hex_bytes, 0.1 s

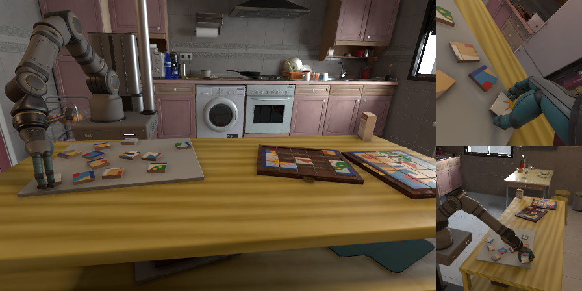R -379 253 475, 1 100 -1, 53 -1 -85, 41, tips 13 11 105, 18 64 106, 3 65 106. Base. Camera 1095, 1 33 94, 100 -2 0

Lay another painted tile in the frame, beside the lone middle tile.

7FE7FF7D2800800800AD48008217FA8017E47F6800800800800800800
